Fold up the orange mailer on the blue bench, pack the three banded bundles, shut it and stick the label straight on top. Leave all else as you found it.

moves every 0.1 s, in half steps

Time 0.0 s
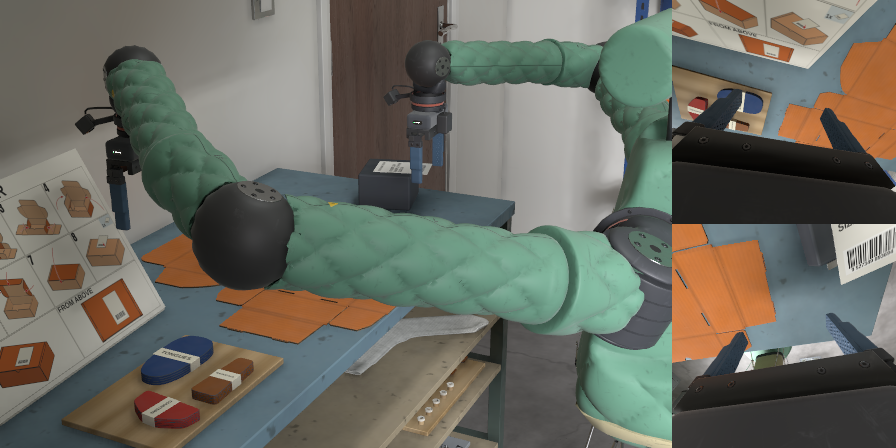C520 R540650734500600500542500591110e646613801 L423629622500600500542500591110e474594508

R501498498 L501498498
hold
hold
L503498497
Re491496502 Le493498508
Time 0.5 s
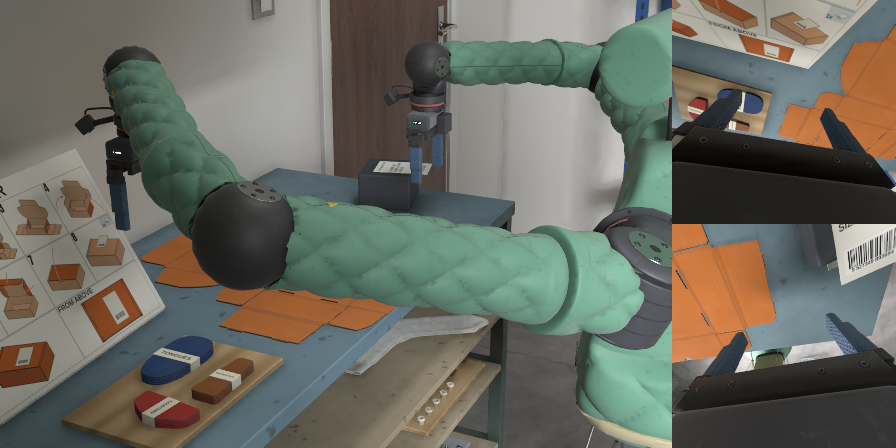C520 R540650734500600500542500591110e646613801 L422629622500600500542500591110e474594508

hold
Re494490500 Le493494508
Re494490500 Le493496508
Re491488502 Le493492508
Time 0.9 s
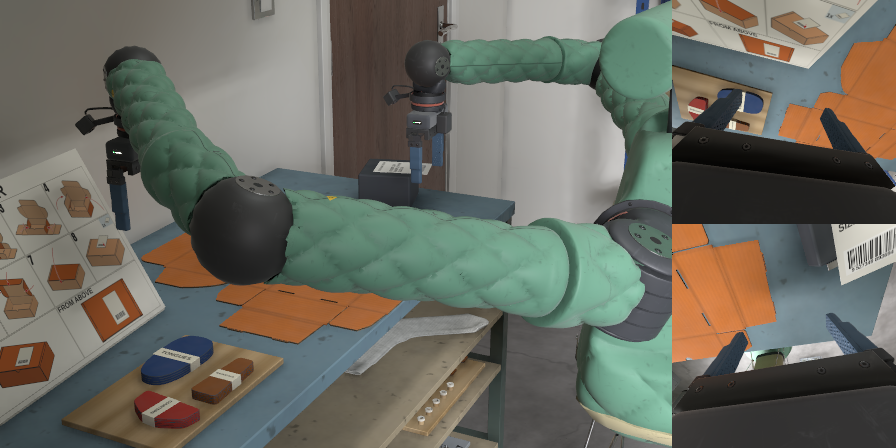C520 R540650734500600500542500591110e646611801 L423629622500600500542500591110e474592507

Re491488502 Le491492508
R502500499e491488502 Le493490508
Re493486502 Le493488508
Re491484502 Le491488508
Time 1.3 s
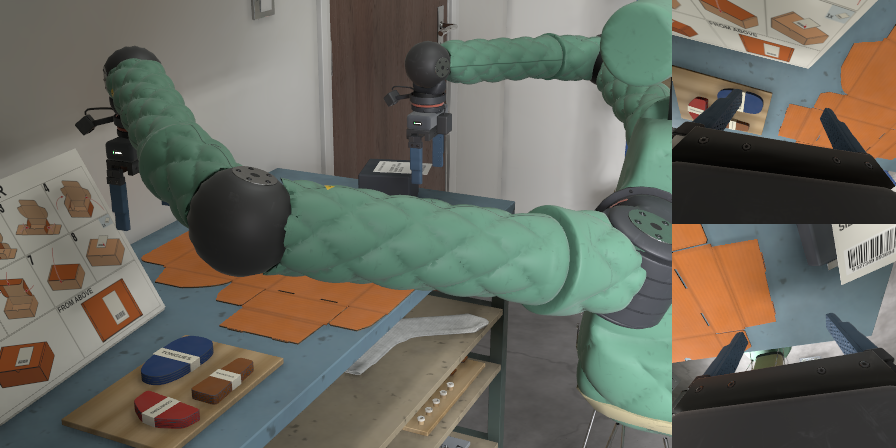C520 R540650734500600500542500591110e646608801 L423629622500600500542500591110e474589507

Re491480502 L501498498e491486508
Re491480502 Le491486508
Re491480502 Le491486508
Re491478502 L502498499e491482508
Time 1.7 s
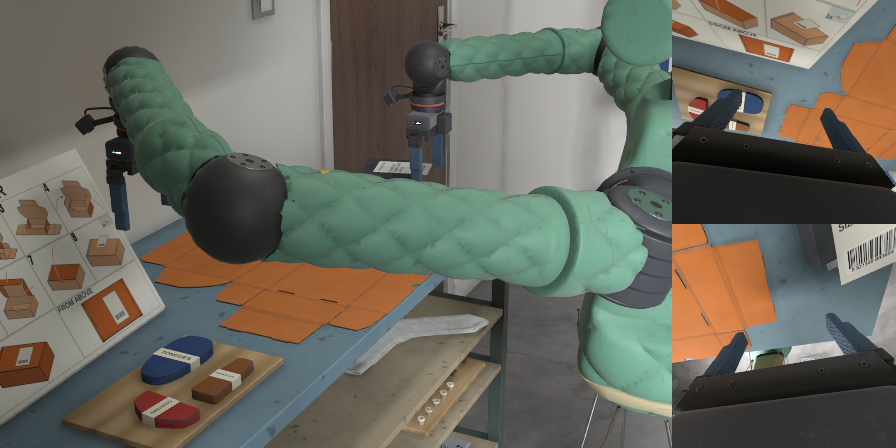C520 R540650734500600500542500591110e646604801 L422629622500600500542500591110e473585506

Re491476502 Le493482508
Re491476502 Le491482508
Re489474501 Le491482508
Re489472501 Le491478508
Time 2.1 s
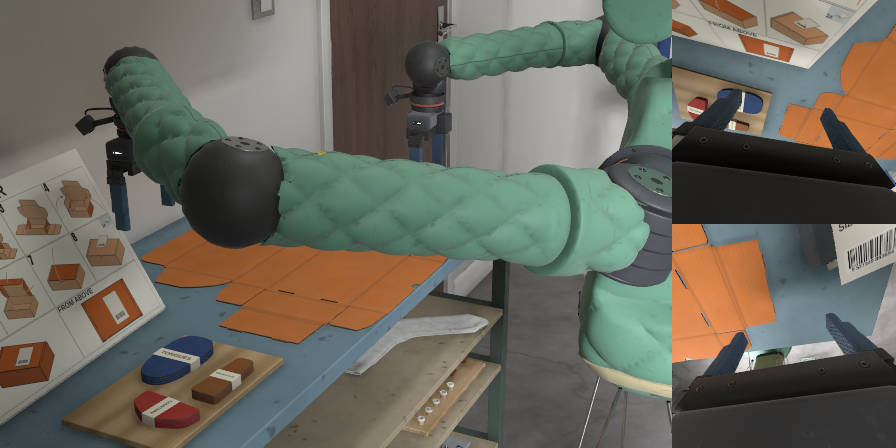C520 R540650734500600500542500591110e647599802 L423629622500600500542500591110e472580505

Re489472501 Le491478508
Re489472501 Le491478510
Re487472500 Le491478510
Re487472500 Le491478510
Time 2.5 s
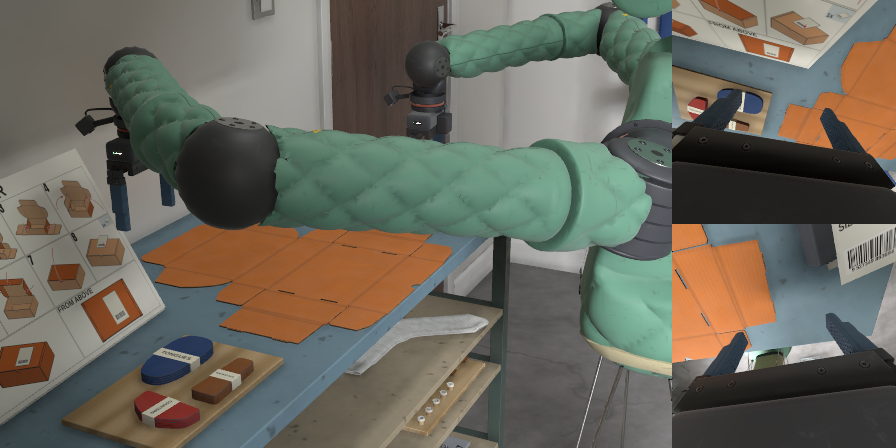C520 R540650734500600500542500591110e647592802 L423629622500600500542500591110e472575505

Re487472502 Le491476510
Re487470502 Le490476512
Re485468502 Le490476512
Re485468502 Le490476512
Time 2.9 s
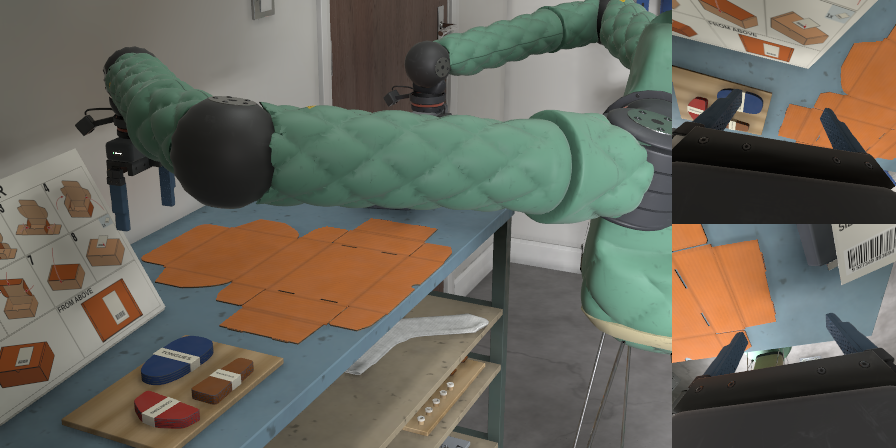C520 R540650734500600500542500591110e646586802 L423629622500600500542500591110e471569505

Re485468502 Le490474512
Re485470502 Le492476512
Re485474502 Le492480512
Re483476501 Le492482514
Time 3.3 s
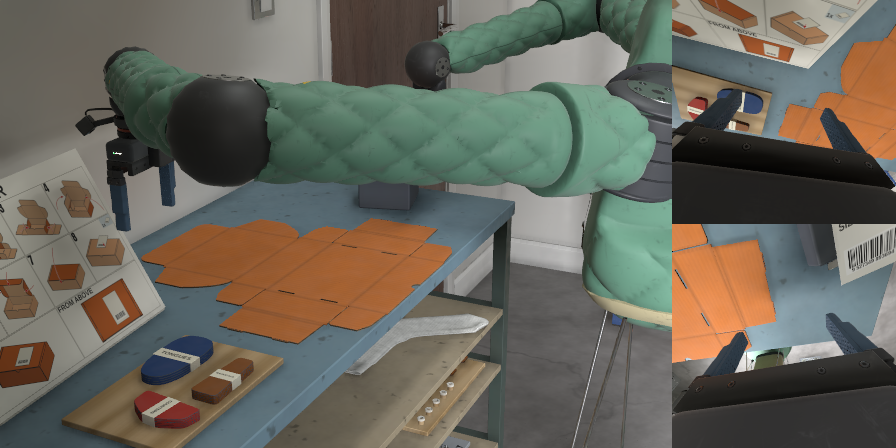C520 R540650734500600500542500591110e645579802 L423629622500600500542500591110e471563505

Re483476501 Le492482514
Re483476501 Le492482514
Re483476501 Le492482514
Re483478501 Le492484514
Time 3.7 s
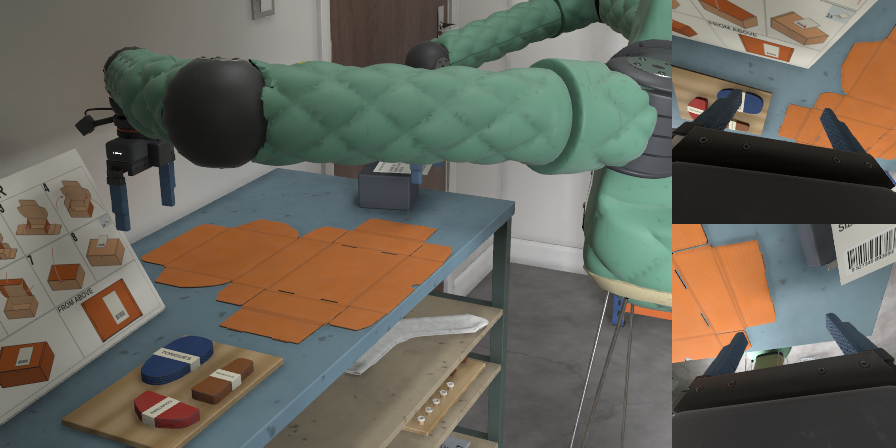C520 R540650734500600500542500591110e645574802 L423629622500600500542500591110e470558505

Re483478501 Le492484514
Re481476501 Le492482514
Re481474501 Le491480516
Re481474501 Le491480516
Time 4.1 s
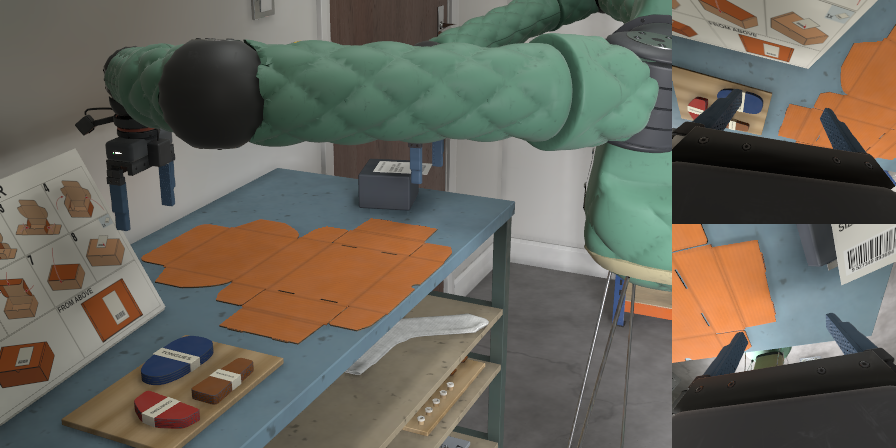C520 R540650734500600500542500591110e643569802 L423629622500600500542500591110e469554505

Re481476501 Le491482516
Re479474500 Le491480516
Re479474500 Le491478516
Re479472500 Le490478518
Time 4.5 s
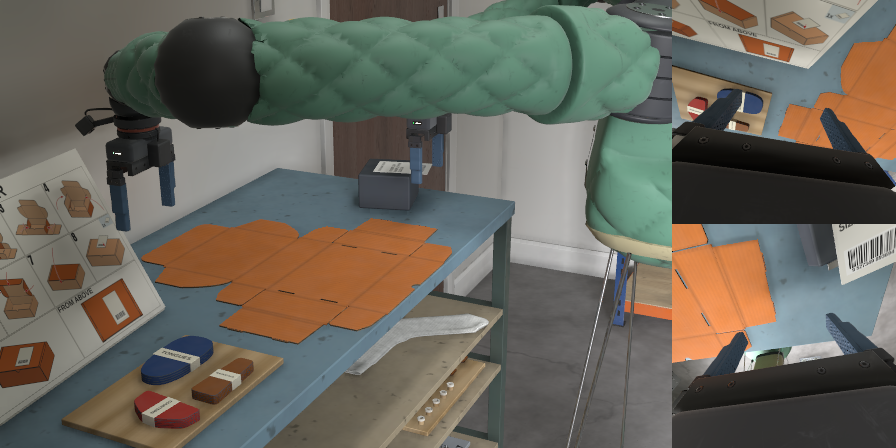C520 R540650734500600500542500591110e642563802 L423629622500600500542500591110e469548506

Re477472499 Le490478518
Re477474499 L501496498e490480518
Re478474497 Le492480519
Re478476497 Le492480519
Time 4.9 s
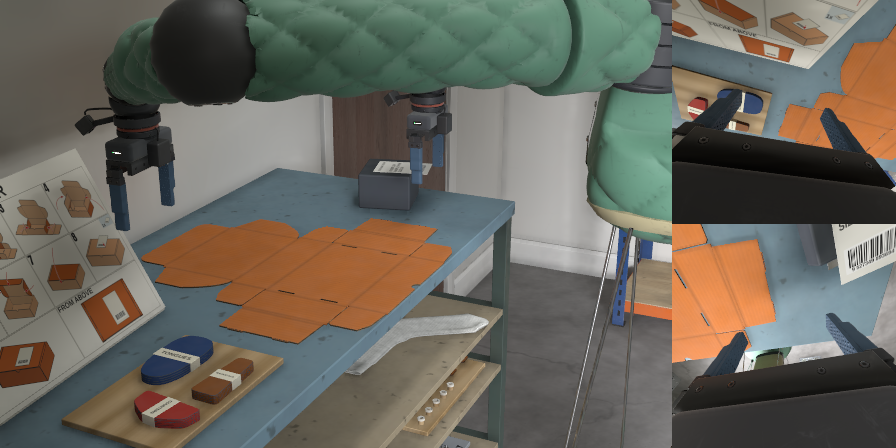C520 R540650734500600500542500591110e640557802 L422629622500600500542500591110e468543507

Re478478497 Le492482519
Re478478497 Le492484519
R503496497e480482498 Le493488517
Re480484498 Le493490517
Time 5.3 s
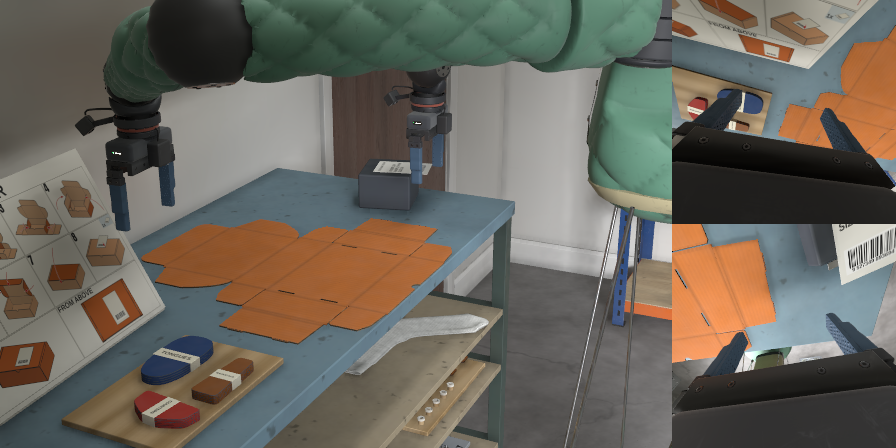C520 R540650734500600500542500591110e638552802 L422629622500600500542500591110e467538508

Re482486499 Le493490517
Re482486499 L502494499e493490517
Re484488499 Le493492517
Re482492497 Le493496517
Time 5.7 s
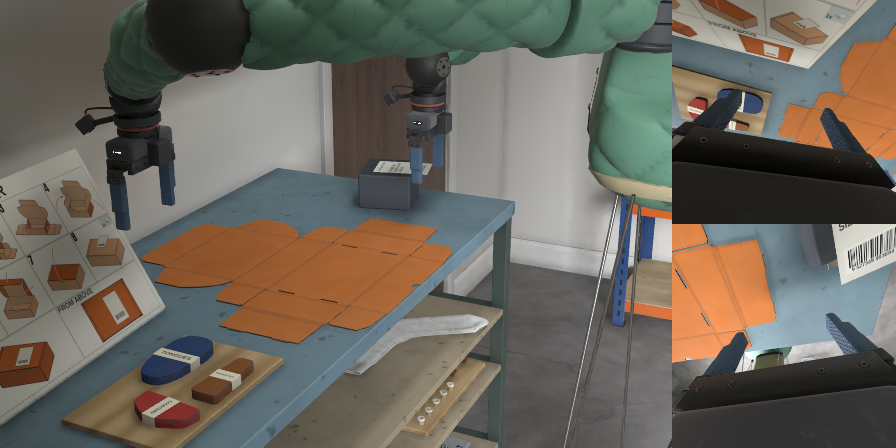C520 R540650734500600500542500591110e637549802 L423629622500600500542500591110e467535509

R501496498
Re480490498
hold
Re485494500 L501494498e493496515
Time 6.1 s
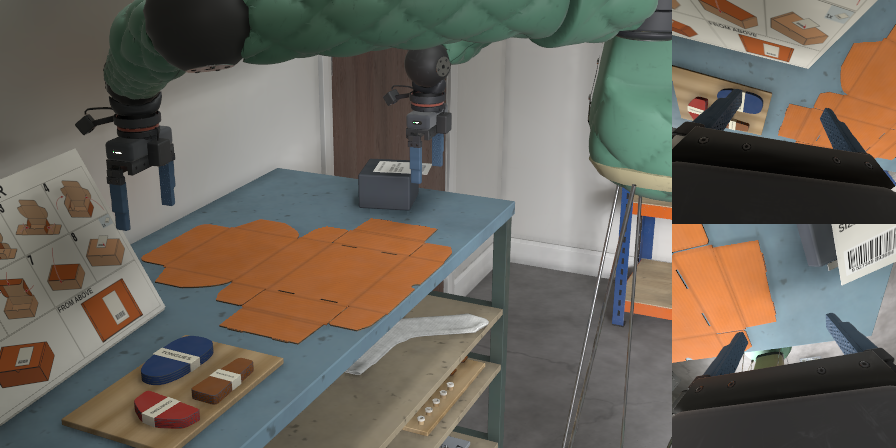C520 R540650734500600500542500591110e636547802 L423629622500600500542500591110e467534509

Re488500498 Le495496517
hold
hold
hold
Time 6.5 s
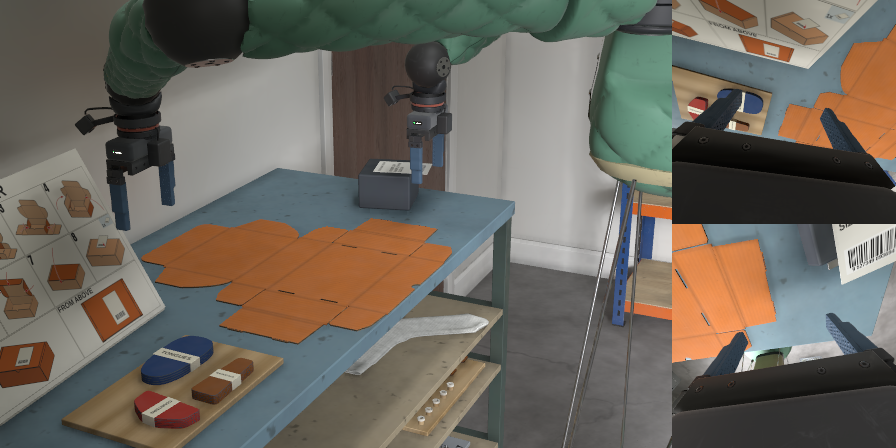C520 R540650734500600500542500591110e636546801 L423629622500600500542500591110e467533509

hold
hold
hold
B495501494
B482502481
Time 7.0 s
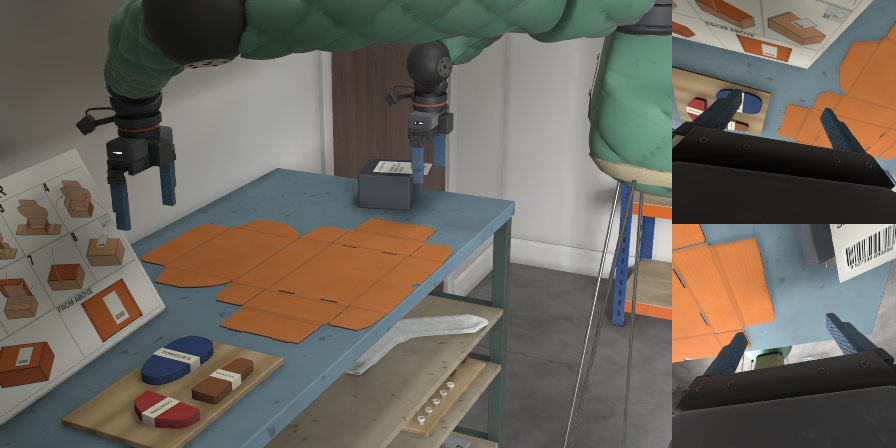C520 R542650734501600500543500590110e637546801 L423630624500600500543500590110e467533510

B467505464
B454507450
B446510440
B442511436
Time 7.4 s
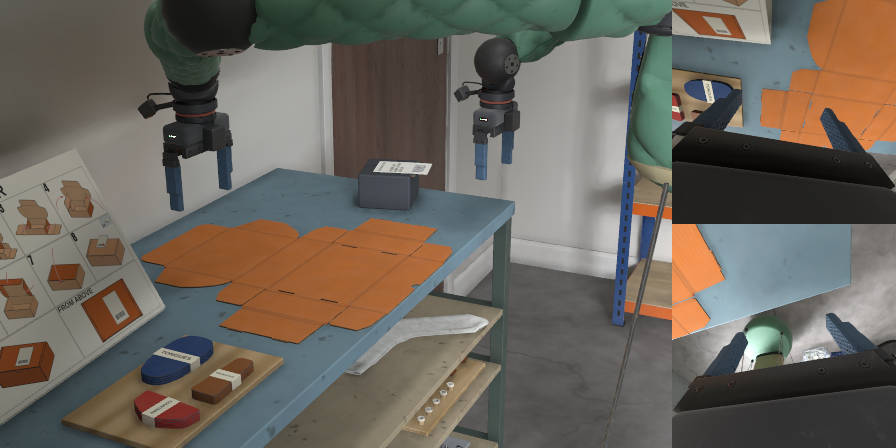C520 R580650735500600500556500583110e678546789 L446628643500600500556500583110e470532521

B445509440
B453507449
B467505464
B482502479
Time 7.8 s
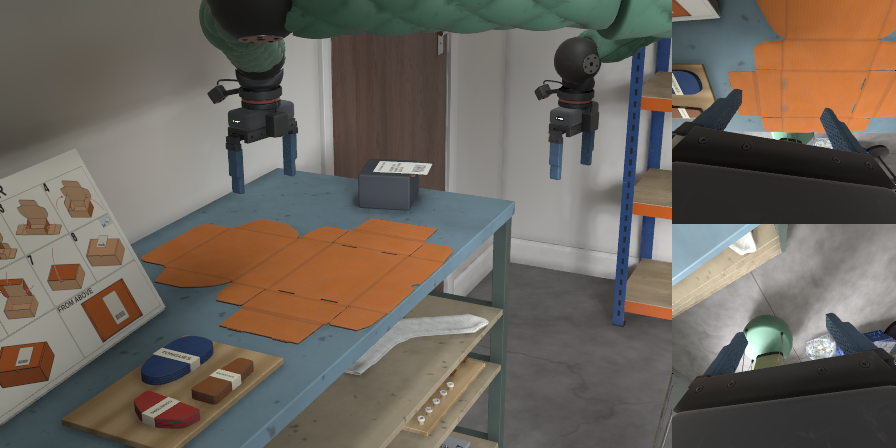C520 R610649730500600500566500575110e719546770 L466628656500600500566500575110e476533537

hold
hold
hold
hold
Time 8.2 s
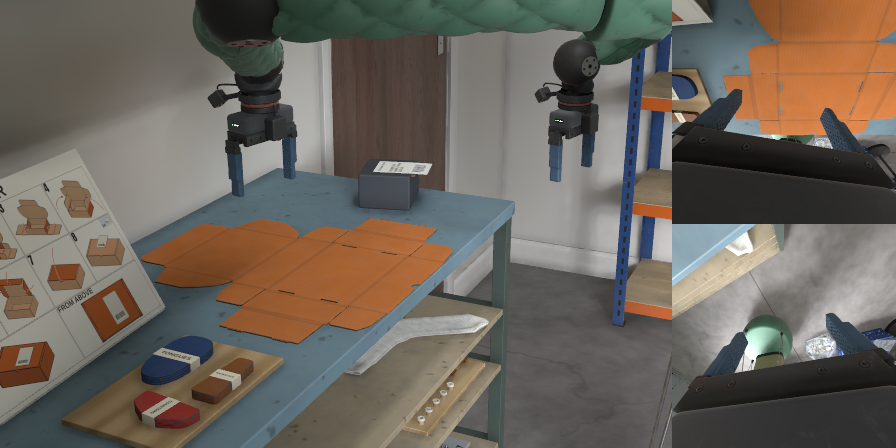C520 R611651732501600499567500575110e723546768 L466630660500600499567500575110e476533539

hold
hold
hold
hold
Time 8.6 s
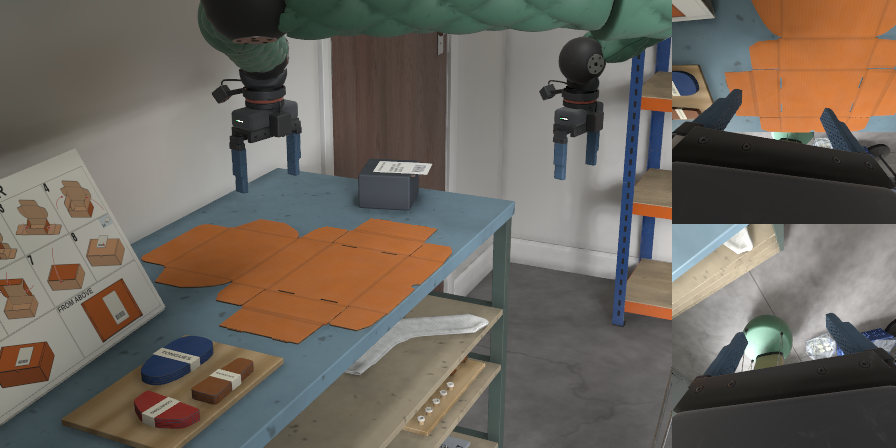C520 R613650731500600500567500575110e723546768 L467628658500600500567500575110e476533538

hold
hold
R485496495500498500497 L501498496
R462496493499498502491 L502498492502498501495
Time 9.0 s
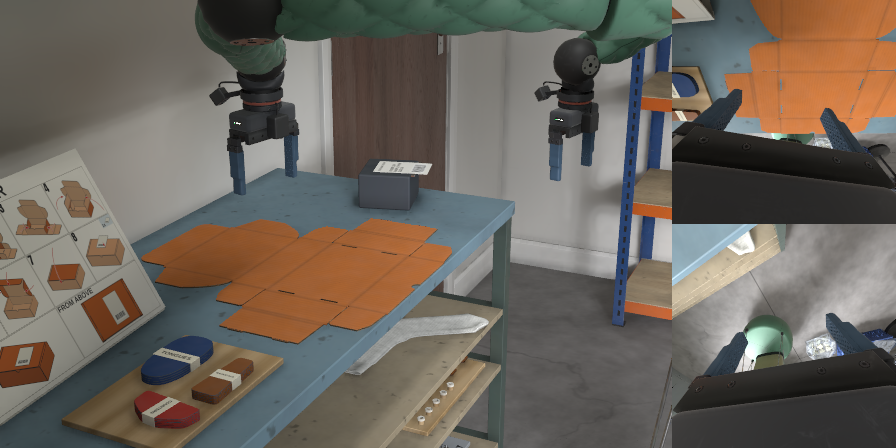C520 R609650731500600499566500575110e722546768 L466629658500600500566500575110e476533538

R428496491499496502500 L501504490
R399496490498494501487 L498510487501496498488
R381496491498492501500e371510513 L495516484501494498500
R378498490498492501493e370506509 L495520484502492499491
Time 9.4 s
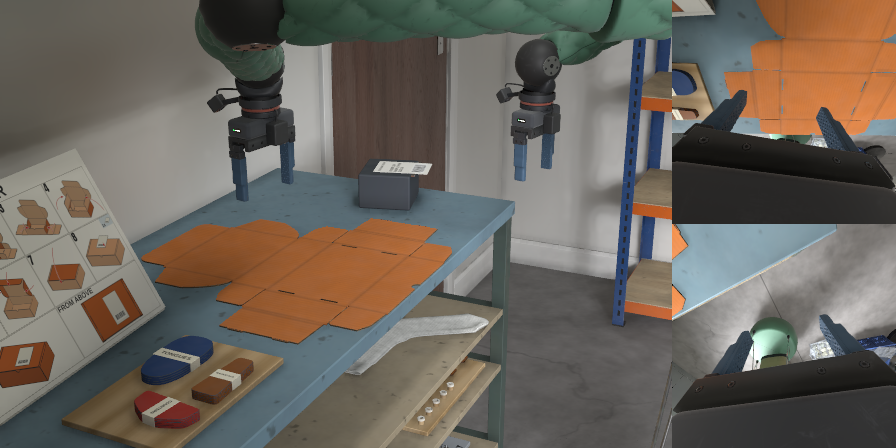C520 R588650730499600498563502578087e703548771 L466632656501600501564499577089e476534536

R376496489499492504500 L496524480505492497500
R380496489497492503492 L497524476505490497491
R380496489497492503500 L499524475505490497500
R382496489499492504493e376514483 L499526477502490499491
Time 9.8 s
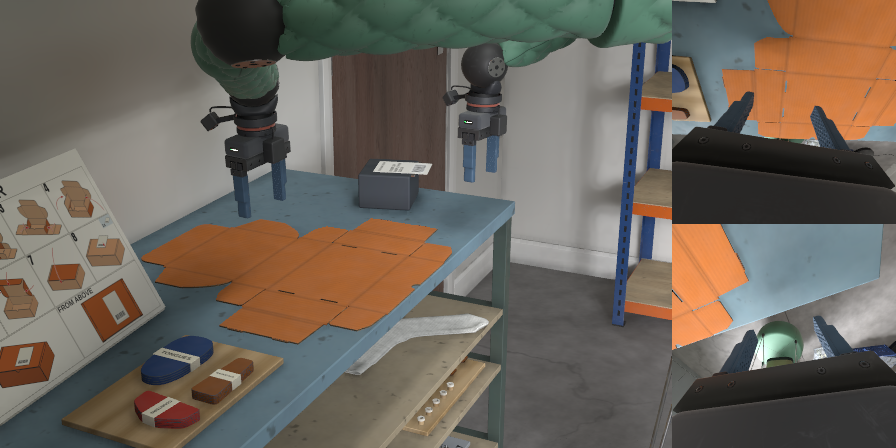C520 R562650728498600495558505581072e679551770 L465638652503600504558495581071e477538531

R380496491499492504500 L496528478502490499500
R381498493497492503493 L496526480505490497491
R381500491497492503500 L496528478505490497500
R380496491497492503493e384518463 L496526478502490499493e500514500
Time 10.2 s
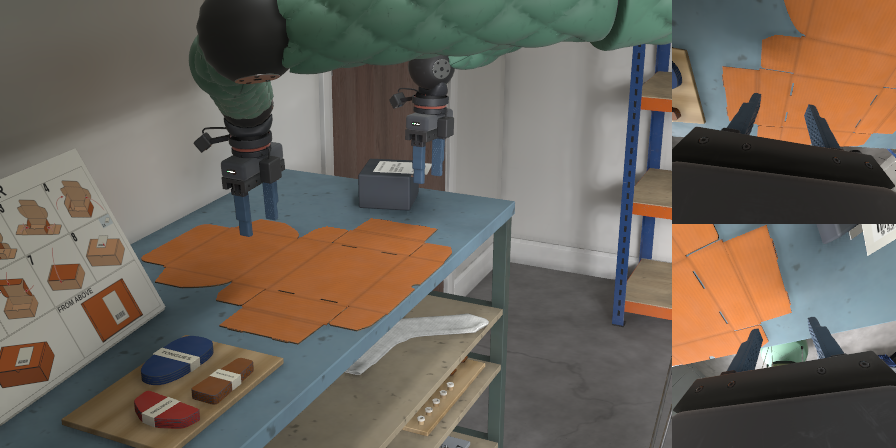C520 R537650726497600493553507585058e656553766 L463645647504600507552492585055e478541527

R380496491499492504500 L498522480502492499500
R385496492499492504494 L499518483502492499496
R392498492499492504500 L502514488502494499500
R406498494499494504500e404522450 L501510490502496499500
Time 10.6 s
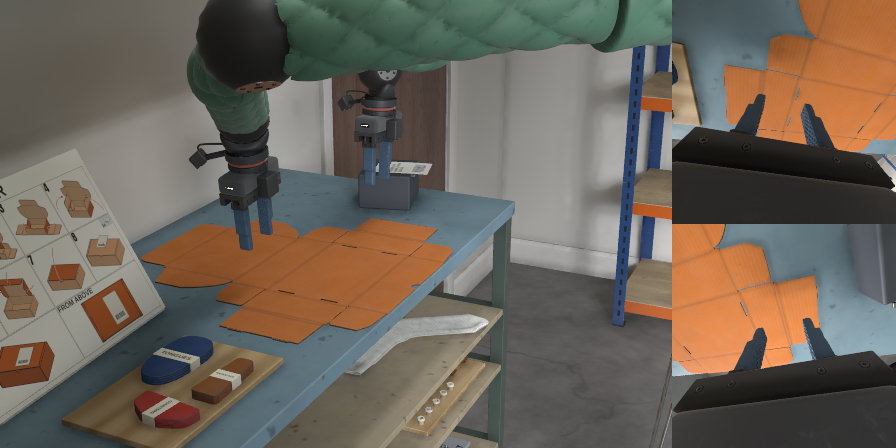C520 R512650724496600492548509587052e636556758 L462649644505599509548490587051e478542524

R432496496499496502500 L502506492
R461494499499498502500 L502502494500498500500
R485496500 L504498499500498500500
hold
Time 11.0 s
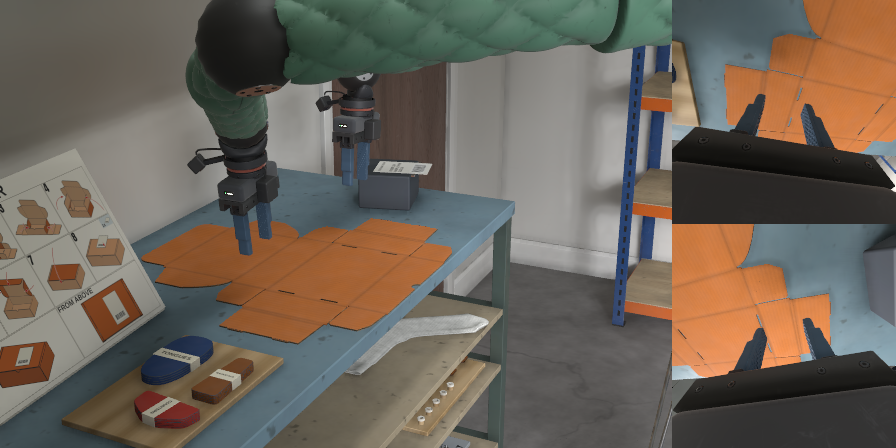C520 R504650723495599491547510588052e627557753 L462650643505599509546489588051e478543523

hold
hold
hold
hold
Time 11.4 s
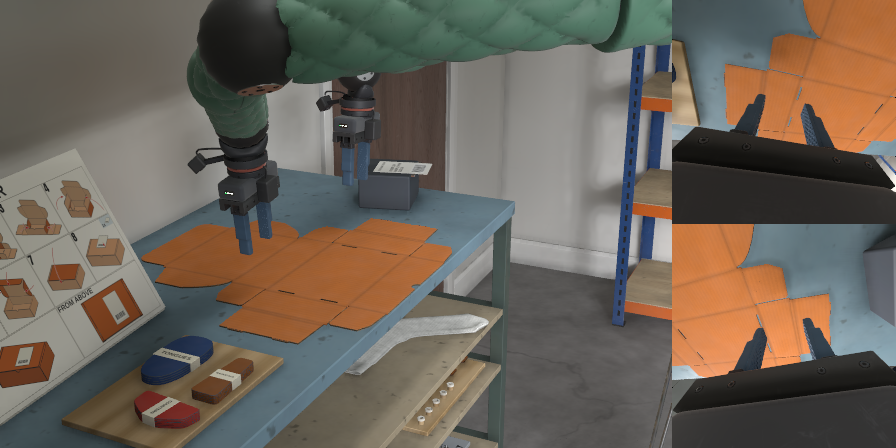C520 R504650723495599491547510588052e627557753 L462650643505599509546489588051e478543523

hold
R504496501 L504494499
R506494502 L506492500
R506494500
hold
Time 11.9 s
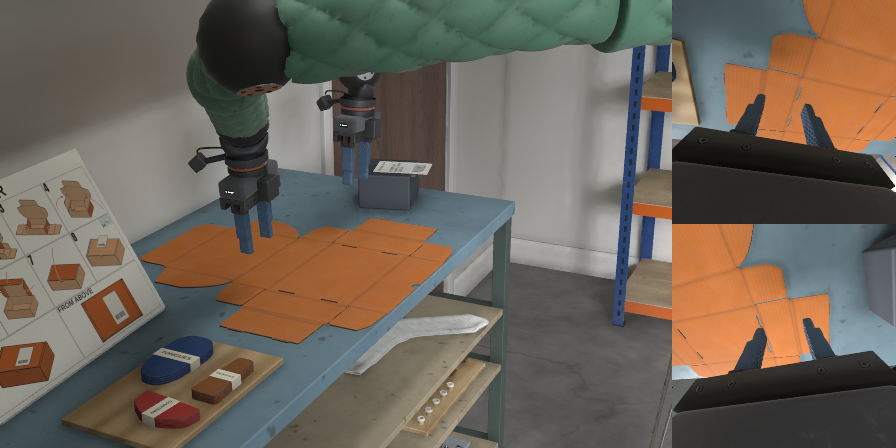C520 R505650724495599491547510588052e627557753 L463650643505599509546489588051e478543523

hold
hold
R496510501 L496510501
R489526503 L487526502
